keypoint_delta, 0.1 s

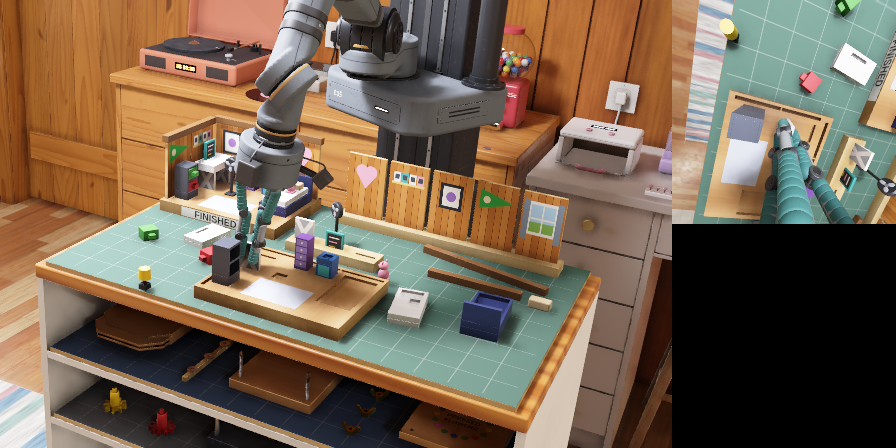R -95 620 1350, -16 98 8, -55 -16 82, 13. Base. Camera 681, 3 38 92, 100 -7 0

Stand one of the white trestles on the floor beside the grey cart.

R499501499509501489494497511 B500500500
